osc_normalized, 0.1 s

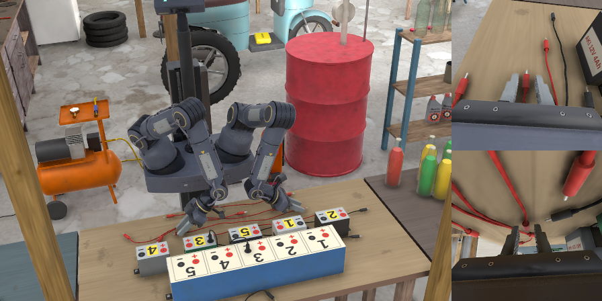R 362 -132 22, -1 -71 -71, 100 0 0, 26. L 358 345 21, 0 82 -57, 100 0 0, 29. Base. Camera 1856 -227 1282, -83 16 -53, 22 97 -5

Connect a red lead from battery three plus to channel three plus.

[0.000, -0.003, 0.000, 0.000, 0.000, 0.000, 1.00, -0.002, -0.001, -0.005, 0.000, 0.000, 0.000, 1.00, 0.000, 0.000, 0.000]
